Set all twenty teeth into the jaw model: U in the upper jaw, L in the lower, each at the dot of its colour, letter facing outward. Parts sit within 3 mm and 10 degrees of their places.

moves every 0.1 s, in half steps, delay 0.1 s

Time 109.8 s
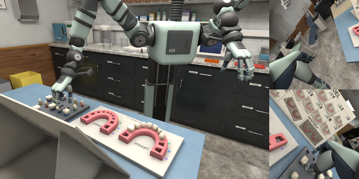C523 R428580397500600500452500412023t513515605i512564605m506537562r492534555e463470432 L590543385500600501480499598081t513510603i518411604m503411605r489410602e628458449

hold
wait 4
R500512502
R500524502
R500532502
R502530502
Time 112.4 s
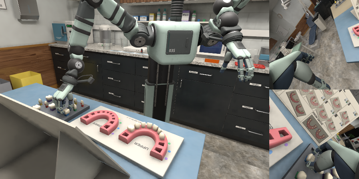C523 R428589397500600500452500412011t513522604i513555605m506537561r492534554e458476430 L590543385500600501480499598081t513510603i518411604m503411605r489410602e628458449

R502490502t501514496i502487496m500500497
R502474502t501515496i502487496m500500497r500500498
R506454500500496500500r500500498
R512436498500488500500m500500497r500500498
R528430490500478502500
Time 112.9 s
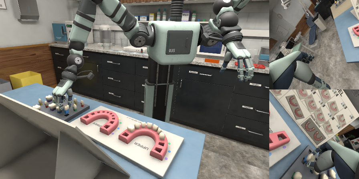C523 R429583396500600500454500411010t512523604i513555605m506537557r492534551e461473431 L590543385500600501480499598081t513510603i518411604m503411605r489410602e628458449

R550436479500470502500m500500498r500500498e548460500
R568454469500464500500m500500498e552474481
R576476465502462498500
R578490463502460500500m500500498r500501498
R578494463500460500500
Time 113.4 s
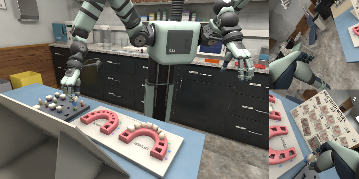C523 R446570388500600501486500401010t512523604i513555605m506537554r492534549e475463429 L590543385500600501480499598081t513510603i518411604m503411605r489410602e627458448

R578496465498462500500
R578498465498462498500
R578498467500462498500t502514496m500501499r500501499
R578498465500462500500
R578498463500462500500
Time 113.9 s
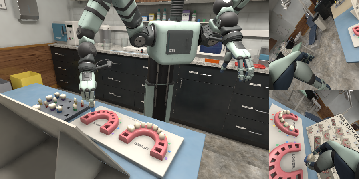C523 R464570379500600500518500402011t513523604i513555605m506538553r492535547e479463426 L590543385500600501480499598081t513510603i518411604m503411605r489410602e627458449

R578496463500460500500
R578496465500462500500e520510482
R578498465498462500500e518510482
R578498465498462500500
R578496465500462500500
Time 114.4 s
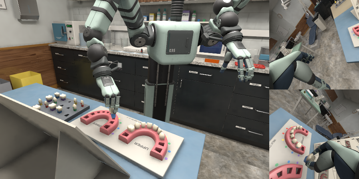C523 R485570368499600500552500415011t513523604i513555605m506538552r492536547e486465421 L590543385500600501480499598081t513510603i518411604m503411605r489410602e627458449

R578498465500462500500
R578498465500462500500
R578498465500460498500
R578496465500460498500
R580498463498462500500
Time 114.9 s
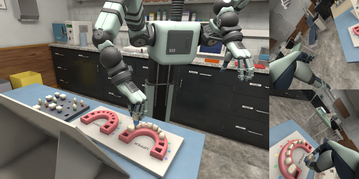C523 R508570357500600500581500442011t513523604i513555605m506538552r492536546e494472412 L590543385500600501480499598081t513510603i518411604m503411605r489410602e627458449

R584504461498464500500
R576516467500470500500
R554530477500478500500
R530534488498486500500
R512530496
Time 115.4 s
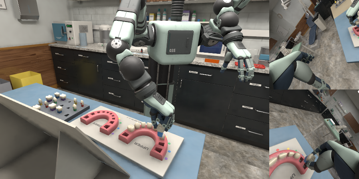C523 R524576348499600500593501463011t513523604i513555605m506538552r492536546e500482405 L590543385500600501480499598081t513510603i518411604m503411605r489410602e627457449

R502522502
R500514504
R500508502
R502502502
hold
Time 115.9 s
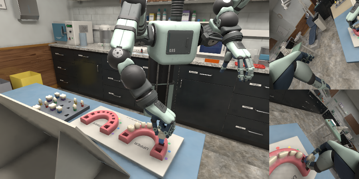C523 R524580348499600499593500464011t513523604i513555605m506538552r492536546e501485404 L590543385500600501480499598081t513510603i518411604m503411605r489410602e627457449

hold
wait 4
R500502504500500498500
R500504506500498496500
R500508506
R502512504
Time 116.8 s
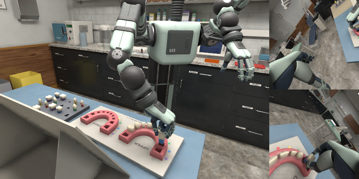C523 R524580349501600499593499464011t513523604i513555605m506538552r492536546e500486403 L590543385500600501480499598081t513510603i518411604m503411605r489410602e627457449

R502518504
R500520504
R500518502
R500514502
R500510502
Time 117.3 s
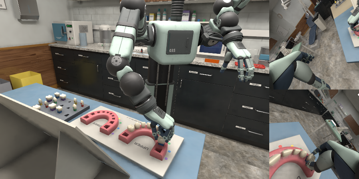C523 R524585349501600499593499465011t513523604i513555605m506538552r492536546e500490402 L590543385500600501480499598081t513510603i518411604m503411605r489410602e627457449

R502504502
hold
hold
R500500504
hold
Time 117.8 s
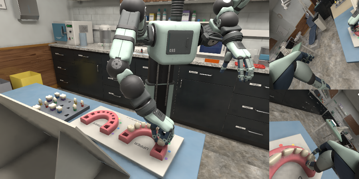C523 R524587349501600499593499464011t513523604i513555605m506538552r492536546e500491401 L590543385500600501480499598081t513510603i518411604m503411605r489410602e627457449

Rt500511497i501490497
R500498502t500504499i500497499
Rt500499500i500501500
hold
Rt500499500
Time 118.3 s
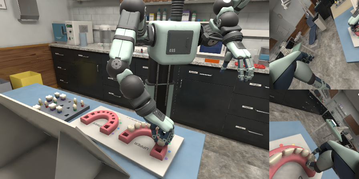C523 R524587349501600499593499464013t513521604i513557605m506538552r492536546e500491401 L590543385500600501480499598081t513510603i518411604m503411605r489410602e627457449

Rt500499500i500501500
Rt500497500i500503500
Rt500493500i500507500m500499503r500499503
Rt500492500i500508500m500499505r500498505
Rt500494500r500498507
Rm499500505
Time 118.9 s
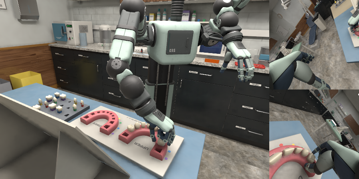C523 R524587349501600499593499464024t513514604i512565605m506537556r492534551e500491401 L590543385500600501480499598081t513510603i518411604m503411605r489410602e627457449

Rt500499500m499500505r500500504
R502496504
R502486504m500500503
R500474502
R494458506498504500500
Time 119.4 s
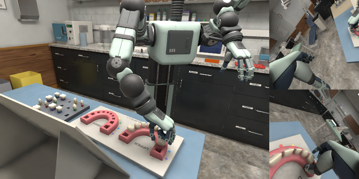C523 R524585349501600499593499464026t513513604i512566605m505537562r492534555e500490402 L590543385500600501480499598081t513510603i518411604m503411605r489410602e627457449

R484446512500510500500
R456450526500518500500
R426466539500526500500
R412482547500532500500
R410492547500536500500
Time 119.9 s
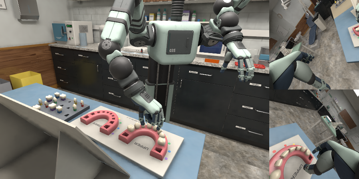C523 R512575355501600499587498450026t513513604i512566605m505537562r492534555e496478408 L590543385500600501480499598081t513510603i518411604m503411605r489410602e627457449

R410496547502538500500
R412498547502538500500
R414498547500538502500
R414498547500538502500
R412498547500538500500
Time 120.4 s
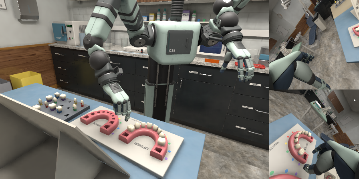C523 R488574367501600498564498423026t513513604i512566605m505537562r492534555e485470416 L590543385500600501480499598081t513510603i518411604m503411605r489410602e627458449

R412498545502538500500
R412498545502538500500
R414498547500538502500
R414496547500538502500
R412496547500540500500
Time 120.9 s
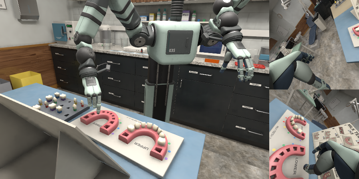C523 R462574380500600499530499404026t513513604i512566605m505537562r492534555e473467426 L590543385500600501480499598081t513510603i518411604m503411605r489410602e627458449

R412498547500538500500
R414498547500538500500
R414498545500538502500
R412498545502538502500
R412498545502538500500
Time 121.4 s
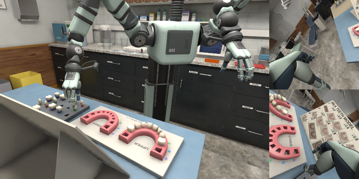C523 R438574392500600499494499400026t513513604i512566605m505537562r492534555e465467433 L590543385500600501480499598081t513510603i518411604m503411605r489410602e627458449

R412498547500538500500e482514504
R411498549500538500500e486518494
R410500547500538502500
R420506543500532502500
R432512539500526500500
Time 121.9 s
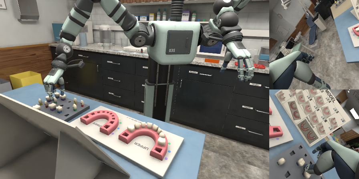C523 R417574403500600500463500407026t513513604i512566605m505537562r492534555e461471434 L590543385500600501480499598081t513510603i518411604m503411605r489410602e628458449

R454518526500518500500
R476522516500512502500
R492520506500508502500
R500514502
R504506502500500500500
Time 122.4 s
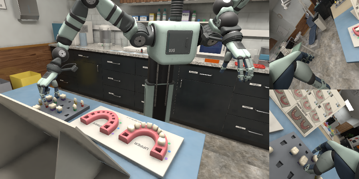C523 R408580408500600500451500413026t513513604i512566605m505537562r492534555e455476436 L590543385500600501480499598081t513510603i518411604m503411605r489410602e628458449

hold
hold
hold
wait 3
R500512502
R500526502
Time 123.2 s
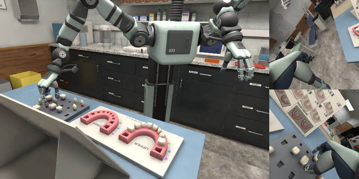C523 R408580408500600500452500412026t513513604i512566605m505537562r492534555e454476436 L590543385500600501480499598081t513510603i518411604m503411605r489410602e628458449

R500532502
R500530502
R502522502
R504514504
R502506504
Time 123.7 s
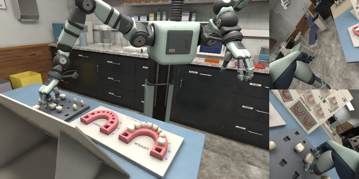C523 R408588408500600500452500412026t513513604i512566605m505537562r492534555e451482436 L590543385500600501480499598081t513510603i518411604m503411605r489410602e628458449

hold
hold
R502498502
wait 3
Rt500504500i500497500
Rt500505500i500495500
hold
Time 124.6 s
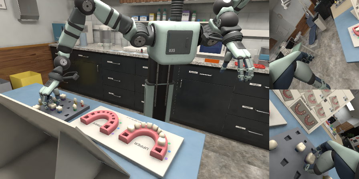C523 R408589408500600500452500412024t513514604i512565605m505537562r492534555e450482436 L590543385500600501480499598081t513510603i518411604m503411605r489410602e628458449

Rt500504500i500495500
Rt500504500i500495500
Ri500495500
Rt500503500i500495500
Rt500501500i500498500
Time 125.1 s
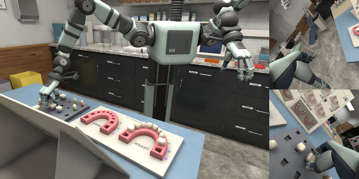C523 R408589408500600500452500412016t513519604i513558606m505537562r492534555e450482436 L590543385500600501480499598081t513510603i518411604m503411605r489410602e628458449

Rt500507498i501493498m500500499r500500499
Rt501513497i502488496m500500497r500500497
R502490502t501514496i502487496
R502474502t501514497i502487497m500500497
R504454500500504500500m500500497r500500498
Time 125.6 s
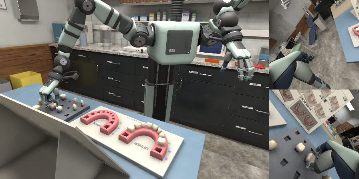C523 R408588408500600500452500412014t513520604i513556605m505537560r492534553e451482436 L590543385500600501480499598081t513510603i518411604m503411605r489410602e628458449

R512436496498512500500r500500498
R526432488498522500500m500500497r500500498
R546438478500532500500
R562454469502538500500i501486496m500500498r500500498
R568472467500538500500m500500498
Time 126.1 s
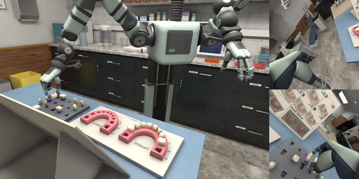C523 R415573404500600499436499423013t513521604i513557605m505537556r492534550e463469432 L590543386500600501480499598081t513510603i518411604m503411605r489410602e628458449

R570488465500538500500
R570496465500538500500t502513497m500501498r500501499
R570498465500538500500
R572498465500538500500
R572496465500540500500
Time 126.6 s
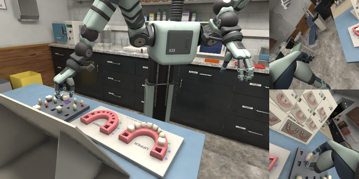C523 R433570394500600499413499450014t513521604i512557605m505538553r492535548e488464421 L590543385500600501480499598081t513510603i518411604m503411605r489410602e627458449

R570496465500540500500r500501499
R570498465500538500500
R570498465498538500500
R570498465498540500500
R570496465500540500500
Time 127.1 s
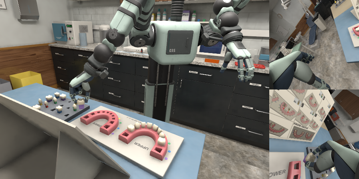C523 R452570384499600499401499484014t513521604i512557605m505538553r492536547e511467415 L590543385500600501480499598081t513510603i518411604m503411605r489410602e627458449

R570498465500538500500
R570498463500538500500
R570498463500538500500
R570496463500538498500
R568498465500538498500
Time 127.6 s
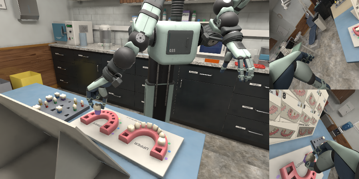C523 R470570373499600499402499520014t513521604i512557605m505538553r492536547e523471414 L590543385500600501480499598081t513510603i518411604m503411605r489410602e627458449

R568498465500538500500t500514497
R572500463500538500500
R576504461500536500500
R568516465500532500500
R548530478500524500500
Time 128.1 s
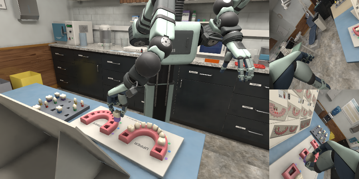C523 R491571362499600499416500554014t513521604i512557605m505538553r492536547e527482408 L590543385500600501480499598081t513510603i518411604m503411605r489410602e627458449

R526536490500514500500
R510532498
R502522502
R500514502
R500508502498500500500
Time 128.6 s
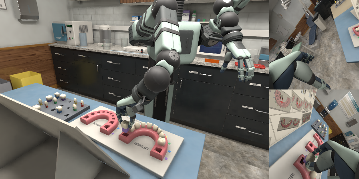C523 R494579360499600499420499559014t513521604i512557605m505538553r492536547e527489405 L590543385500600501480499598081t513510603i518411604m503411605r489410602e627457449

hold
hold
hold
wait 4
R502500502500500502500
R502504502500500504500
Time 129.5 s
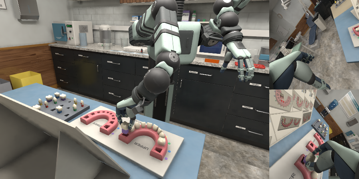C523 R494579360499600499420500560014t513521604i512557605m505538553r492536547e527490404 L590543385500600501480499598081t513510603i518411604m503411605r489410602e627458449

R502510504
R502512504
R500516502
R500518502
R500518504
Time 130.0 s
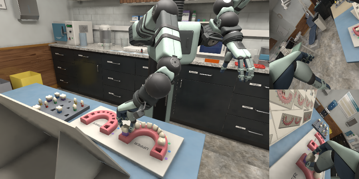C523 R495583360497600499420498560014t513521604i512557605m505538553r492536547e528493403 L590543385500600501480499598081t513510603i518411604m503411605r489410602e627458449

R500516502
R500510502
R500504502
R500502504
hold
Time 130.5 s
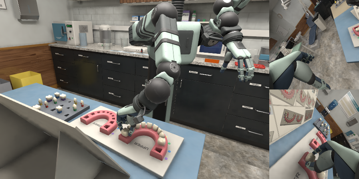C523 R495586360497600499420498560014t513521604i512557605m505538553r492536547e527495403 L590543385500600501480499598081t513510603i518411604m503411605r489410602e627457449

hold
R500498502
Rt501510497i502490497
Rt500503499i500496499
Rt500499500i500501500
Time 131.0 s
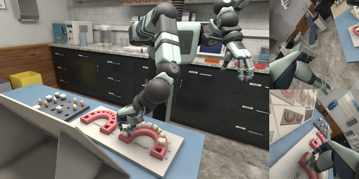C523 R495586360497600499420498560015t513520604i513557605m505538553r492536547e527495403 L590543385500600501480499598081t513510603i518411604m503411605r489410602e627458449

hold
Rt500499500i500501500
Ri500501500
Rt500497500i500503500
Rt500495500i500506500m500499503r500499502
Rt500496500i500505500m500499506r500499504
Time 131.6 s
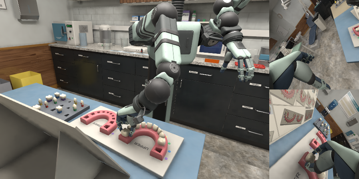C523 R495586360497600499420498560019t512517604i512560605m505538553r492536547e527495403 L590543385500600501480499598081t513510603i518411604m503411605r489410602e627458449

Rm500498506r500498505
Rm500500506r500499505
Rm500500504r500499504
R500496502r500500503
R500486502
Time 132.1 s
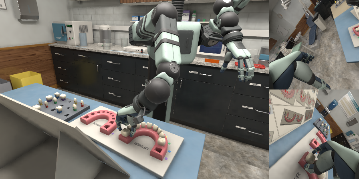C523 R495586360497600499420498560024t512514604i512565605m505537561r492533554e527495403 L590543385500600501480499598081t513510603i518411604m503411605r489410602e627457449

R500474504
R492456508500504500500
R480444514500510500500
R454452534500518500500
R429468553498526500500
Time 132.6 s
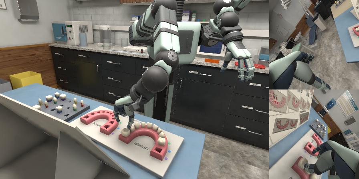C523 R492576362497600499423498563024t512514604i512565605m505537562r492534555e526489405 L590543385500600501480499598081t513510603i518411604m503411605r489410602e627457449

R413482561498532500500
R407492563500536500500
R405498567500540500500
R407498567500540500500
R407498565500538498500e428494505
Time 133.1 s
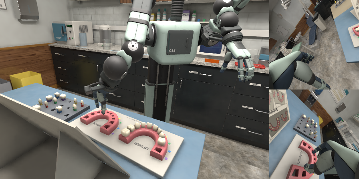C523 R465574380497600499450499587024t512514604i512565605m505537562r492534555e505479407 L590543385500600501480499598081t513510603i518411604m503411605r489410602e627458449

R407498565500538500500
R407498567500540500500
R409496567500540500500
R407496565500538500500
R407498567500538500500
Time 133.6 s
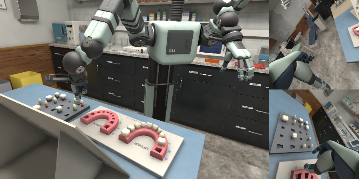C523 R442574395498600500481500598024t512514604i512565605m505537562r492534555e488478409 L590543385500600501480499598081t513510603i518411604m503411605r489410602e627457449

R407498565498540500500
R409498567498540500500
R409498567500538500500
R407496567500538500500
R407498565500538500500
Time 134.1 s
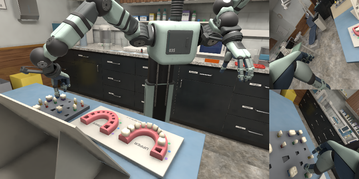C523 R415574415499600500521500598024t512514604i512565605m505537562r492534555e464486418 L590543385500600501480499598081t513510603i518411604m503411605r489410602e628458449

R411500565500536500500
R419506559500532500500
R433512549498526500500
R456518534498518502500
R478522520500512502500
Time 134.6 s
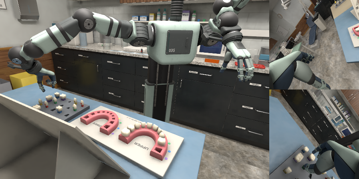C523 R395577428500600500546500589024t512514604i512565605m505537562r492534555e449501426 L590543385500600501480499598081t513510603i518411604m503411605r489410602e628458449

R492518510
R500514504
hold
hold
R502500504
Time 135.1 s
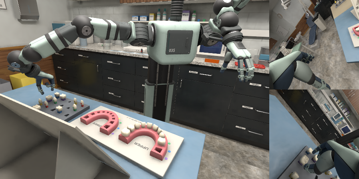C523 R394580429499600500548500588024t512514604i512565605m505537562r492534555e448505427 L590543385500600501480499598081t513510603i518411604m503411605r489410602e628458449

hold
hold
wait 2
R502510502
R502524502
R502532504
